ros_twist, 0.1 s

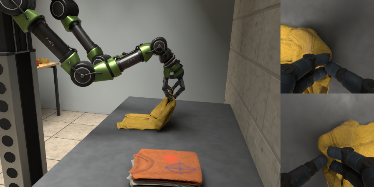R 706 -72 974, 2 3 -100, -100 2 -2, 0, tips 0 -8 143, 12 8 145, -12 9 145. L 702 80 975, 2 -4 -100, 100 2 2, 0, tips 0 6 143, 12 -6 145, -12 -7 145. Base. Camera 677 -1136 1268, -11 96 -26, 99 12 1

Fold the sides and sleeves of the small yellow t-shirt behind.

right_twist: {linear: {x: 0.030, y: -0.005, z: -0.024}, angular: {x: 0.07, y: 0.07, z: -0.07}}
right_gripper: {position: 0.000}
right_thumb: {thumb_x: 0.000, thumb_y: 0.000, thumb_z: 0.000}
right_index: {index_x: 0.000, index_y: 0.000, index_z: 0.000}
right_middle: {middle_x: 0.000, middle_y: 0.000, middle_z: 0.000}
left_twist: {linear: {x: 0.041, y: -0.004, z: -0.012}, angular: {x: 0.00, y: 0.00, z: 0.00}}
left_gripper: {position: 0.000}
left_thumb: {thumb_x: 0.000, thumb_y: 0.000, thumb_z: 0.000}
left_index: {index_x: 0.000, index_y: 0.000, index_z: 0.000}
left_middle: {middle_x: 0.000, middle_y: 0.000, middle_z: 0.000}
cmd_vel: {linear: {x: 0.000, y: 0.000}, angular: {z: 0.00}}
